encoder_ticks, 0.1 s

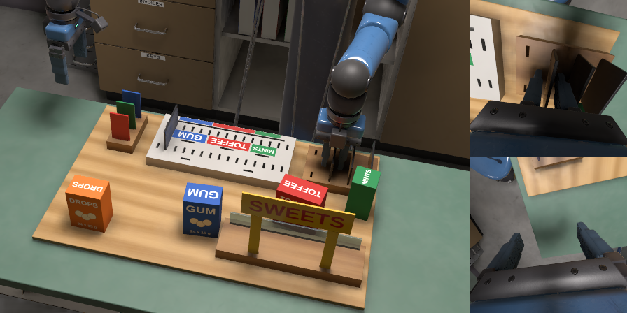R joints 15 22 91 0 -112 59, 541 -340 154, 0 0 -100, 96 28 0, 94. L joints 7 -4 106 0 -102 9, 410 256 57, 0 0 -100, -28 96 0, 24. Torso joints 830. Base. Camera 1453 538 1078, -64 -32 -70, -49 87 5
2220,2295,3080,2049,772,2717,94,2128,2008,3250,2050,885,2155,24,830,0,0,2048

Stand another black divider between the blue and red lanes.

2220,2295,3080,2049,772,2717,94,2128,2008,3250,2050,885,2155,0,830,0,0,2048
